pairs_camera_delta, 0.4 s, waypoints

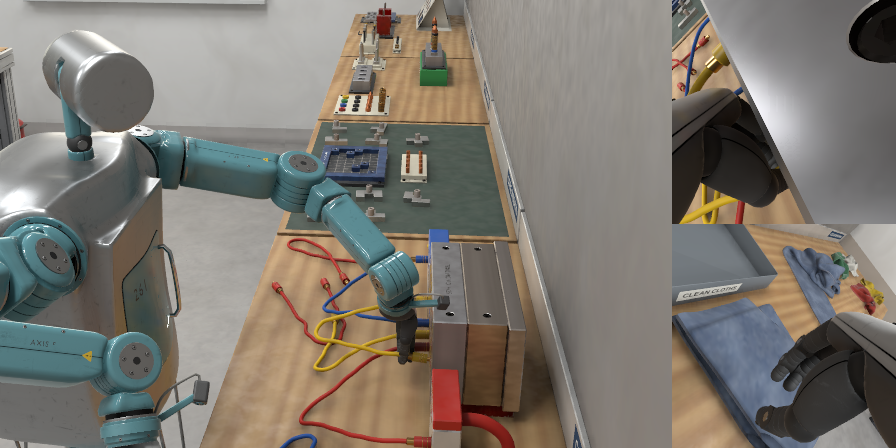R -198 376 1005, 0 92 40, 26 38 -89, 27, tips 15 26 124, 21 68 125, 4 68 125. L 134 252 1704, 5 97 24, -9 25 -97, 0, tips 9 -43 121, 21 -55 125, 4 -51 126. Base. Camera 981, 0 -92 -40

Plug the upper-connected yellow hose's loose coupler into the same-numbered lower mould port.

R: position x=+0 y=+0 z=+0 | L: position x=-7 y=-23 z=-10 rotation rx=+0.6 ry=+0.1 rz=-0.3 grip=+12 thumb thumb_x=+7 thumb_y=+16 thumb_z=+3 index index_x=+0 index_y=-12 index_z=+0 middle middle_x=+0 middle_y=-16 middle_z=+0 | base forward=+0 left=+0 turn_left=+0.0
